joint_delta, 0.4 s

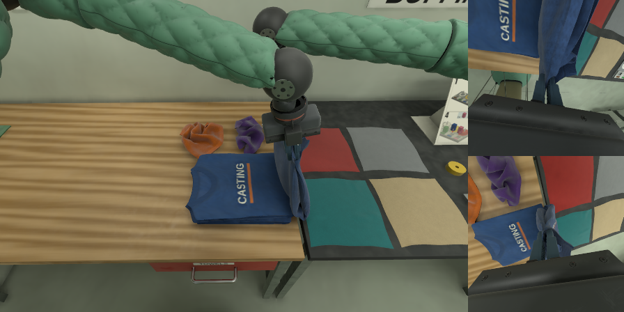R joints 92 39 -91 111 86 -102 -109, 720 -140 1099, 1 -24 -97, 1 -97 24, 5. L joints 107 19 -105 126 94 -60 106, 508 -142 1100, 0 -24 -97, 1 -97 24, 6. Torso joints 749. Base. Head 0 48. Camera 144 -1 1506, 66 0 -75, 0 -100 0

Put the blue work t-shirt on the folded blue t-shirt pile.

R552421405471516506542495 L467584483552433561490499 T497 B500500500
